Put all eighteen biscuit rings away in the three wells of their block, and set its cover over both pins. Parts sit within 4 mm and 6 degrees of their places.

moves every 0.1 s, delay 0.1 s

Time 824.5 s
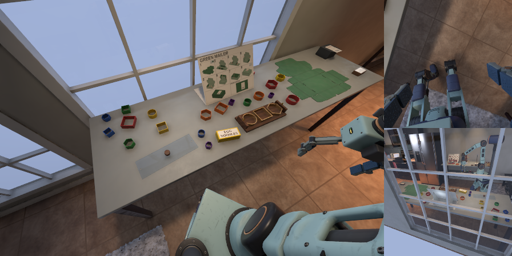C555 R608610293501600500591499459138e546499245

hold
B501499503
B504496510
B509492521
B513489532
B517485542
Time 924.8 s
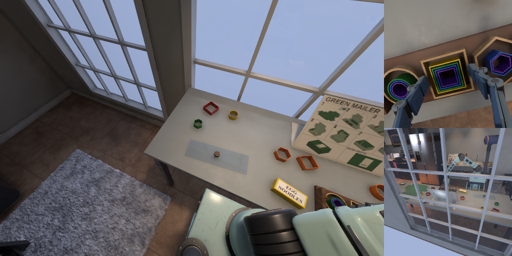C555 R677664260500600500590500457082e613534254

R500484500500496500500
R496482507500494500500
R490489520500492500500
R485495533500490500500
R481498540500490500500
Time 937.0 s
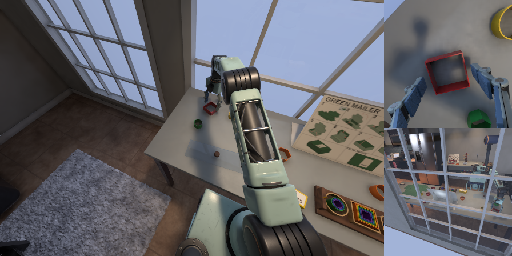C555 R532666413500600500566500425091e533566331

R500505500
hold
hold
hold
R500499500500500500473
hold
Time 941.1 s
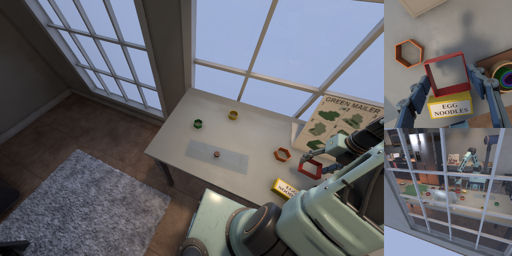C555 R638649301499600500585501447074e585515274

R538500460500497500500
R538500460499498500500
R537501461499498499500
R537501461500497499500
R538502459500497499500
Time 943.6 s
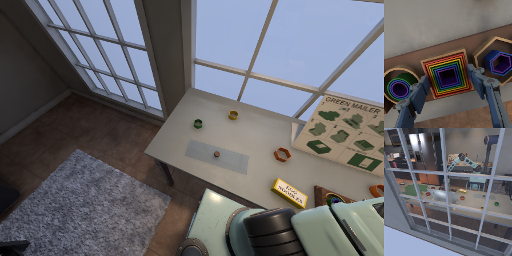C555 R677664260500600500590500457074e613534258

R500501500500500501511
hold
hold
hold
R498495501501501500500
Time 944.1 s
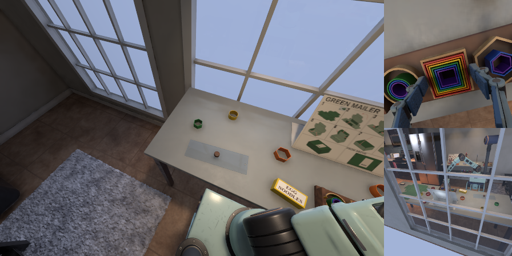C555 R677664260500600500590500457085e613534258

R496488504500503500500
R490485513500505500500
R480489527500507500500
R472494536500508500500
R468498540499507500500
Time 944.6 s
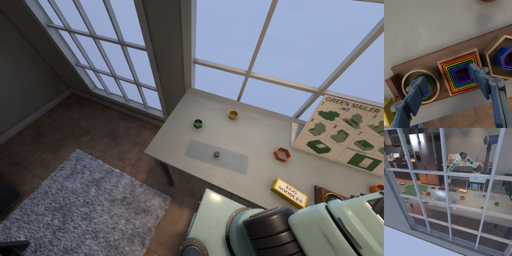C555 R669659270500600500586500448085e606528264

R466500542499507500500
R467500542500508500500
R467500542500508501500
R467500541500507501500
R467500541500507501500
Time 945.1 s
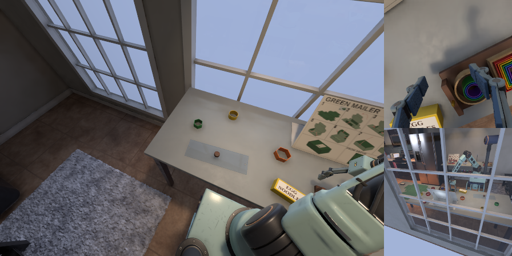C555 R650659293500600500577500437085e594523277

R468499541500507500500
R467500542500508500500
R468500541500508501500
R467500542501507501500
R467500542501507500500
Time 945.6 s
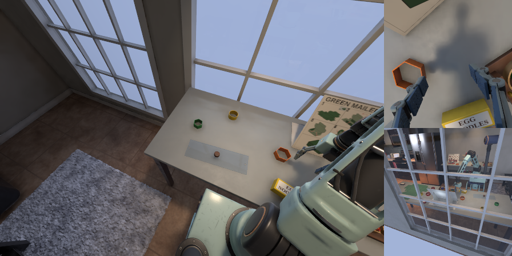C555 R633659316500600500568500426085e583522288

R467500542500508500500e476502523
R468500541500507500500e476504523
R467501542500507501500
R467501541500508501500
R468500542500508500500
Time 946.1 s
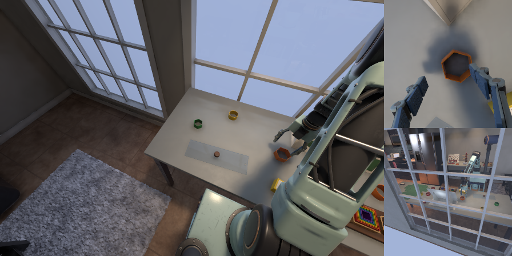C555 R614659339500600500556500417085e570524300

R467500541500507500500
R467500542501507500500
R468500541501507500500
R467500542500507500500
R467500542500508500500
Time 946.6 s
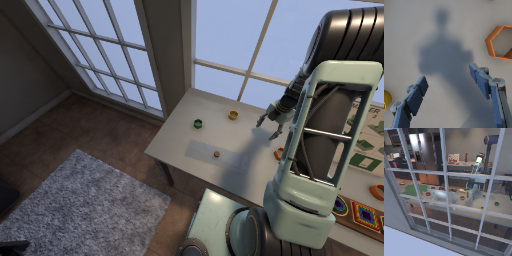C555 R596659361500600499544499410085e558530310

R468500542501508500500
R468500541501507500500
R468500541500507501500
R468501541500507500500
R470502539501508500500
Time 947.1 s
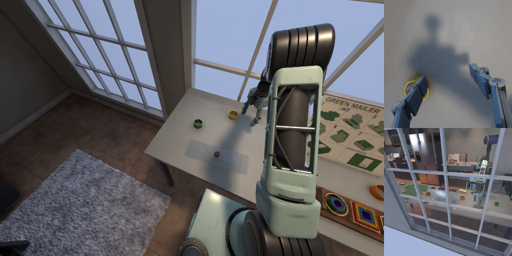C555 R578659384500600499530499405085e547540319

R471503536501508500500
R478505529501507500500
R484507521501505500500
R492506512501503501500
R497503504
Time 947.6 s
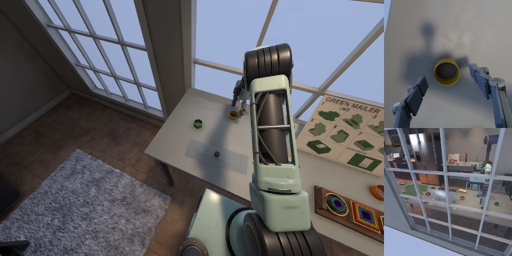C555 R567661398500600500519500402085e542550325

R500501500500501500500
hold
hold
hold
R500504500
R499509499
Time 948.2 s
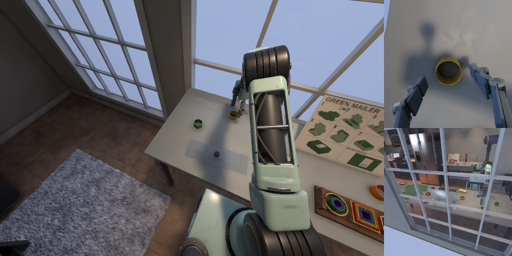C555 R567662398500600500519500402085e542550325

R499512499
R499512500
R500510500
R500507500
hold
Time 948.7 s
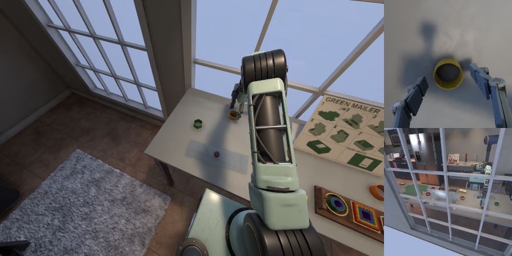C555 R567668398500600500519500402085e542553327

hold
hold
R500500500500500500462
hold
hold
hold
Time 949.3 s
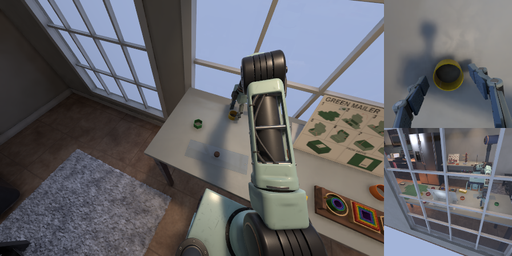C555 R567668398500600500519500402070e542553327

hold
hold
R500494500
R500484500
R504473494
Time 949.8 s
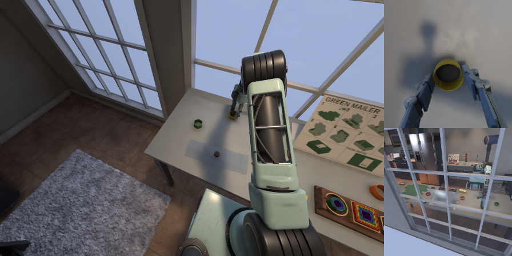C555 R567666398500600500519500402057e542551326

R510466484500501500500
R518466473
R525474463499501500500
R530483458499501500500e507470478
R531490456499501500500
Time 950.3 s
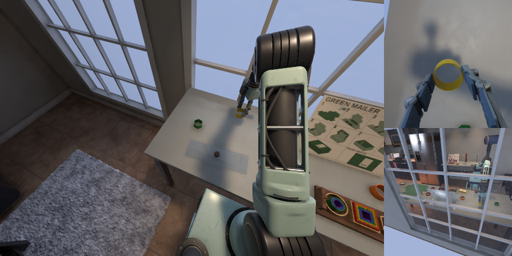C555 R576651385500600501517501401057e545534315

R531494454499502500500
R531497453
R532499453
R532500454500501500500
R532500454
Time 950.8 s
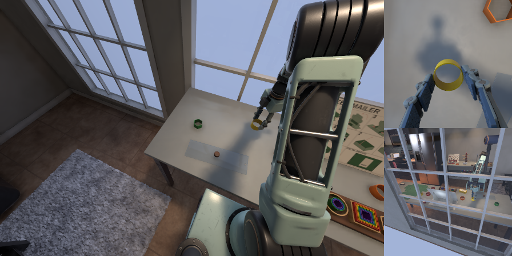C555 R593648360500600500515500401057e553523304

R531499454499501500500
R531500453499501500500
R532500453499502500500
R532500455
R531500455
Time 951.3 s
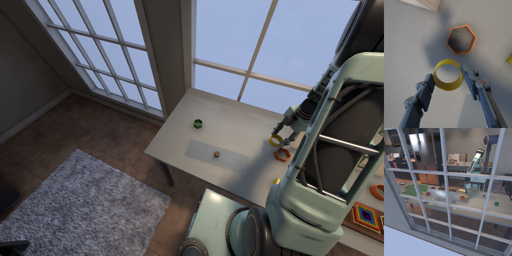C555 R610648335499600500512500401057e562517294

R531500454500501499500
R531500455
R531500455499501500500
R531500455499502500500
R532500453
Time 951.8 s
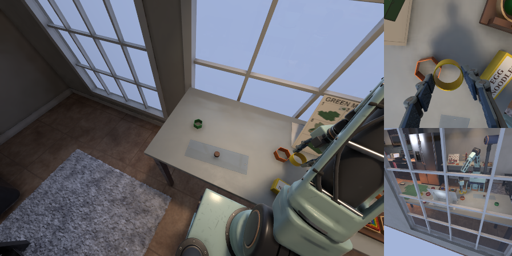C555 R628648310500600500511500401057e573515285

R532500453500501500500
R532500454500501500500
R531500456
R529500458499501499500e518505490
R526500462499502499500e516506492
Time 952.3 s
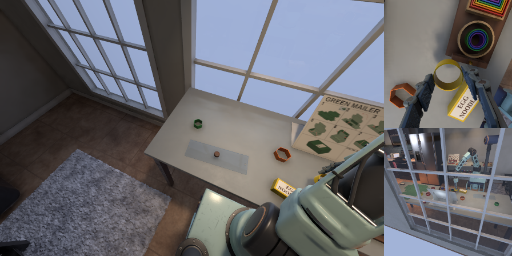C555 R645648285499600500509501400057e584517277

R522503468e516507492
R517507476500501500500e516508494
R512512483500501500500
R507514490
R503512496500501499500
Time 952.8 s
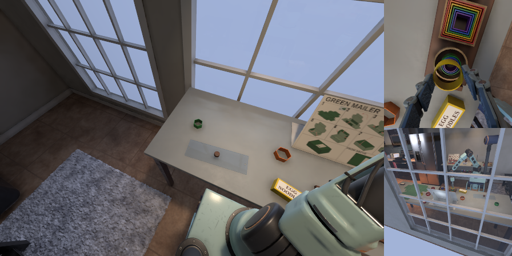C555 R654652271499600500507500400057e593521275

hold
hold
hold
hold
R499503500
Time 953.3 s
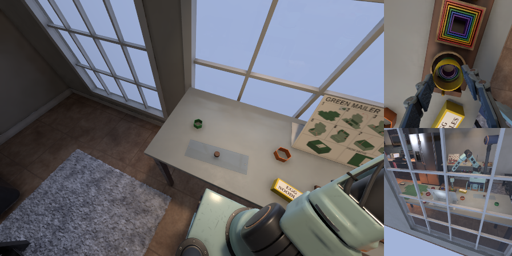C555 R655654270500600500506500400057e594521275

R499506500
R500509500
R500512500
R500515500
R500516500
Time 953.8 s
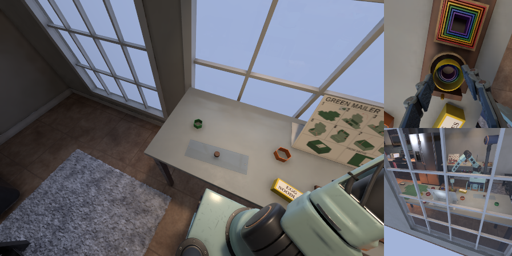C555 R655660270500600500506500400057e597524275

R500513499
R500509500
R500505500
hold
hold
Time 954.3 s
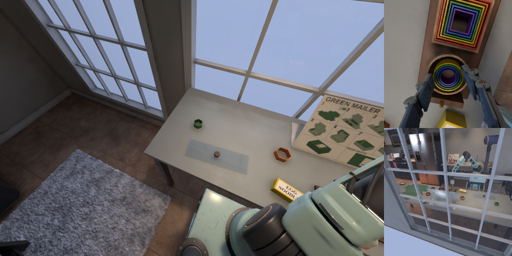C555 R655664270500600500506500400057e599526276

R500501500500500500511
hold
hold
hold
R499494501
R498485502500499500500
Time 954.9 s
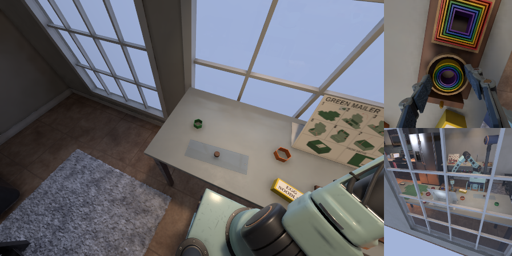C555 R655664270500600500506500400068e599526276

R489479509500498500500
R475480519500497500500
R463485527
R458492531500498500500
R456498533500497501500
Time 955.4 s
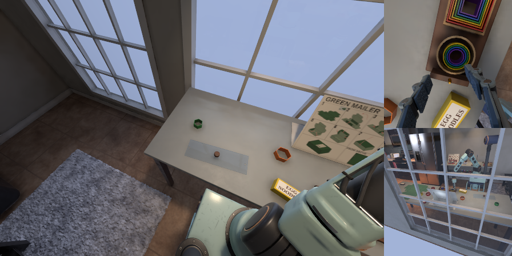C555 R642655279501600500509500400068e584517278

R456500533500497501500
R457500534
R455500534500498501500
R455500534500497501500
R456500534500497500500
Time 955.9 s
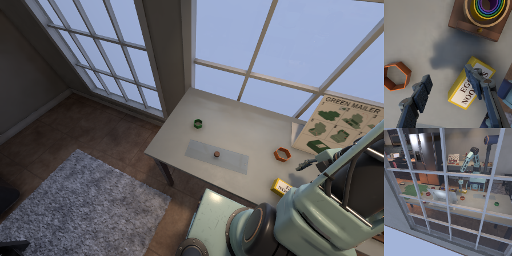C555 R618655297500600500514500401068e569512283

R456499534500497500500
R456500533500498501500
R457500533500498501500
R457500533500498501500
R456500534500497500500
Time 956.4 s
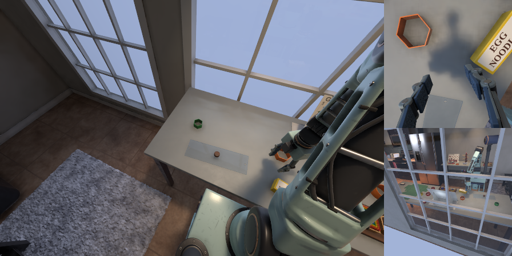C555 R594655316500600499519499402068e555511287

R456500534501497500500
R456500534501498501500e474503510
R456500533500498501500
R456500533500497501500
R456500534
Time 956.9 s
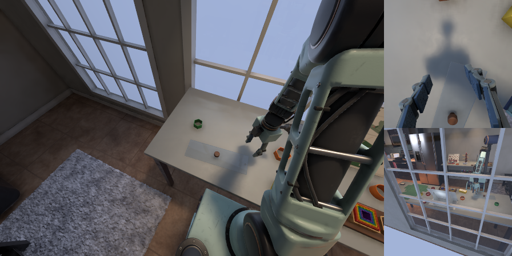C555 R570655334500600499523499403068e540514293

R457500533501498500500
R456500534501497500500
R455500534500497501500
R456500534500497501500
R457500534
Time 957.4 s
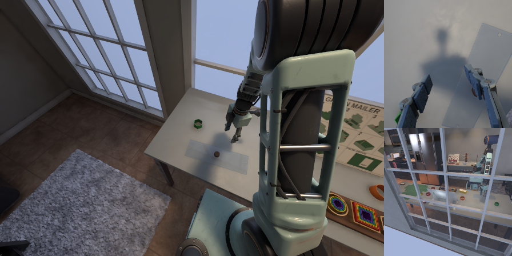C555 R545655353500600499528499404068e527519299

R457500534501498500500
R456501534501497500500
R455503534501497500500
R459506532500497501500
R463510529
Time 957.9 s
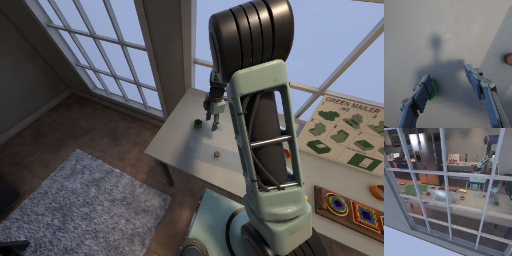C555 R521655371501600500532499405068e516530306

R472512522501498501500
R480513514
R490511508501499500500
hold
R500501501
